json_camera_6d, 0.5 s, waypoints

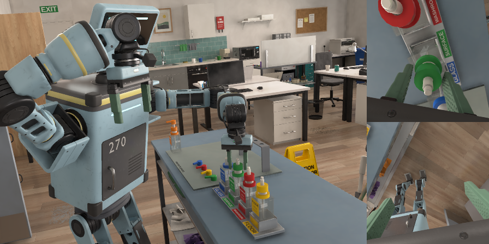R -127 -24 847, 9 96 25, -48 26 -83, 110. L 210 169 1273, 8 96 26, -95 0 32, 46. Base. Camera 1515, -9 -96 -25
{"right": {"position": [-0.127, -0.024, 0.847], "rotation": [0.870, 0.049, -0.490, -0.485, 0.262, -0.834], "gripper": 0.110}, "left": {"position": [0.210, 0.169, 1.273], "rotation": [-0.308, 0.270, -0.912, -0.948, -0.003, 0.319], "gripper": 0.046}, "base": [0.000, 0.000, 0.000]}

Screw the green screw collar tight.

{"right": {"position": [-0.127, -0.024, 0.847], "rotation": [0.871, 0.050, -0.489, -0.484, 0.263, -0.835], "gripper": 0.110}, "left": {"position": [0.210, 0.169, 1.273], "rotation": [-0.767, 0.221, -0.602, -0.637, -0.148, 0.757], "gripper": 0.032}, "base": [0.000, 0.000, 0.000]}
